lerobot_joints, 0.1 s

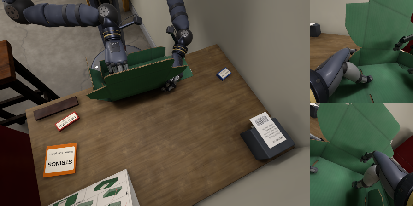R joints 18 20 -62 106 149 78 -102, 490 -58 79, 37 -3 -93, 91 -17 37, 76, tips 17 -1 124, 24 88 126, 6 92 125, -10 40 66, -21 39 60. L joints 3 13 -13 77 90 -32 -30, 526 79 18, 14 -81 -58, -97 0 -25, 77, tips 26 -4 125, 24 -97 125, 6 -97 125, -10 -41 65, -22 -39 61. Torso joints 803. Base. Camera 844 -111 631, -35 19 -92, 39 92 5
{"right_j1.pos": 18.1, "right_j2.pos": 20.5, "right_j3.pos": -62.4, "right_j4.pos": 106.1, "right_j5.pos": 149.0, "right_j6.pos": 78.3, "right_j7.pos": -101.8, "right_grip.pos": 79, "right_thumb_x.pos": 17.2, "right_thumb_y.pos": -0.7, "right_thumb_z.pos": 124.0, "right_index_x.pos": 23.7, "right_index_y.pos": 88.3, "right_index_z.pos": 125.5, "right_middle_x.pos": 6.5, "right_middle_y.pos": 92.4, "right_middle_z.pos": 124.7, "right_ring_x.pos": -10.0, "right_ring_y.pos": 40.0, "right_ring_z.pos": 65.8, "right_little_x.pos": -21.5, "right_little_y.pos": 39.1, "right_little_z.pos": 60.0, "left_j1.pos": 3.0, "left_j2.pos": 12.6, "left_j3.pos": -13.5, "left_j4.pos": 76.5, "left_j5.pos": 89.9, "left_j6.pos": -31.8, "left_j7.pos": -30.5, "left_grip.pos": 81, "left_thumb_x.pos": 25.5, "left_thumb_y.pos": -4.5, "left_thumb_z.pos": 124.7, "left_index_x.pos": 23.6, "left_index_y.pos": -96.6, "left_index_z.pos": 124.8, "left_middle_x.pos": 6.5, "left_middle_y.pos": -97.0, "left_middle_z.pos": 124.9, "left_ring_x.pos": -10.3, "left_ring_y.pos": -41.0, "left_ring_z.pos": 65.1, "left_little_x.pos": -21.7, "left_little_y.pos": -38.8, "left_little_z.pos": 60.9, "t1.pos": 802.7, "forward.pos": 0.0, "left.pos": 0.0, "turn_left.pos": 0.0}

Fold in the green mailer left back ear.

{"right_j1.pos": 18.2, "right_j2.pos": 20.5, "right_j3.pos": -62.3, "right_j4.pos": 106.1, "right_j5.pos": 149.0, "right_j6.pos": 78.3, "right_j7.pos": -101.9, "right_grip.pos": 71, "right_thumb_x.pos": 15.2, "right_thumb_y.pos": 5.3, "right_thumb_z.pos": 125.0, "right_index_x.pos": 23.6, "right_index_y.pos": 88.4, "right_index_z.pos": 125.7, "right_middle_x.pos": 6.5, "right_middle_y.pos": 88.2, "right_middle_z.pos": 125.1, "right_ring_x.pos": -10.1, "right_ring_y.pos": 40.9, "right_ring_z.pos": 65.2, "right_little_x.pos": -21.0, "right_little_y.pos": 39.1, "right_little_z.pos": 59.7, "left_j1.pos": 2.9, "left_j2.pos": 12.7, "left_j3.pos": -13.5, "left_j4.pos": 76.8, "left_j5.pos": 89.8, "left_j6.pos": -31.8, "left_j7.pos": -30.3, "left_grip.pos": 100, "left_thumb_x.pos": 12.5, "left_thumb_y.pos": 22.5, "left_thumb_z.pos": 118.7, "left_index_x.pos": 23.7, "left_index_y.pos": -93.7, "left_index_z.pos": 125.4, "left_middle_x.pos": 6.4, "left_middle_y.pos": -94.7, "left_middle_z.pos": 125.3, "left_ring_x.pos": -10.4, "left_ring_y.pos": -41.1, "left_ring_z.pos": 65.0, "left_little_x.pos": -20.7, "left_little_y.pos": -38.8, "left_little_z.pos": 60.0, "t1.pos": 802.3, "forward.pos": 0.0, "left.pos": 0.0, "turn_left.pos": 0.0}
